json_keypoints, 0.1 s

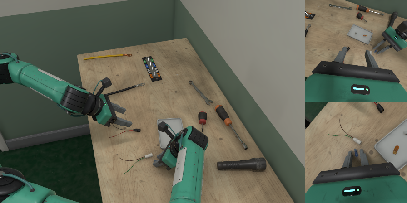R 518 -424 16, -3 56 -83, 100 6 1, 24. L 546 -272 138, 57 -46 -67, -63 -77 -1, 60. Camera -75 -743 944, 63 36 -69, 49 -87 -1
{"right": {"points": [521.8, -491.0, 115.9, 496.3, -425.3, 16.3, 540.0, -422.5, 16.6]}, "left": {"points": [476.8, -216.8, 218.4, 520.6, -303.3, 137.3, 571.0, -241.7, 137.8]}}

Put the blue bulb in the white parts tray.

{"right": {"points": [522.0, -491.7, 115.5, 508.2, -425.3, 16.1, 528.2, -424.0, 16.2]}, "left": {"points": [477.3, -216.5, 218.1, 521.1, -303.1, 137.1, 571.5, -241.5, 137.6]}}
